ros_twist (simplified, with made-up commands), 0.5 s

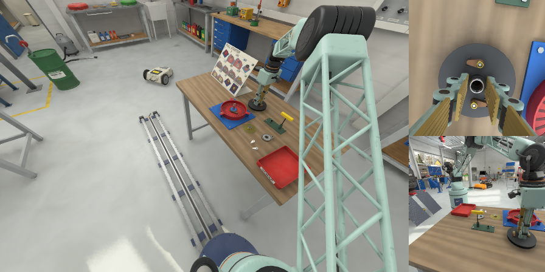R 980 381 52, -1 2 -100, -90 43 1, 31. Base. Camera 44 252 696, 52 34 -78, 55 -83 0

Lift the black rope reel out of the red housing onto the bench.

twist: {linear: {x: -0.001, y: 0.000, z: -0.016}, angular: {x: 0.00, y: 0.00, z: 0.00}}
gripper: {position: 0.000}
cmd_vel: {linear: {x: 0.000, y: 0.000}, angular: {z: 0.000}}
